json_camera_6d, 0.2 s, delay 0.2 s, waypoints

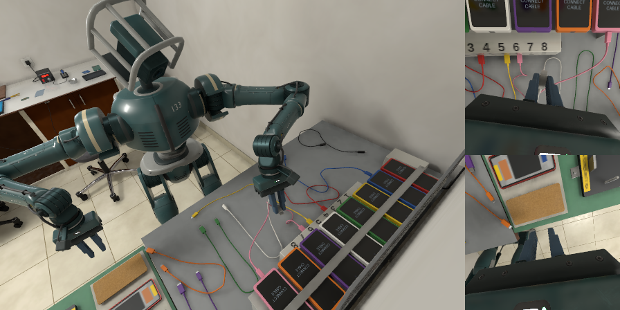R -417 292 715, 21 81 55, -82 45 -35, 23. L 143 161 716, 24 90 38, -91 34 -24, 15. Base. Camera 766, -10 -74 -66
{"right": {"position": [-0.417, 0.292, 0.715], "rotation": [0.534, 0.374, -0.759, -0.820, 0.450, -0.355], "gripper": 0.023}, "left": {"position": [0.143, 0.161, 0.716], "rotation": [0.339, 0.288, -0.896, -0.911, 0.339, -0.235], "gripper": 0.015}, "base": [0.000, 0.000, 0.000]}

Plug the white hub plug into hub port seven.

{"right": {"position": [-0.417, 0.292, 0.715], "rotation": [0.530, 0.372, -0.762, -0.823, 0.444, -0.355], "gripper": 0.023}, "left": {"position": [0.188, 0.202, 0.736], "rotation": [0.500, 0.216, -0.839, -0.814, 0.447, -0.370], "gripper": 0.000}, "base": [0.000, 0.000, 0.000]}
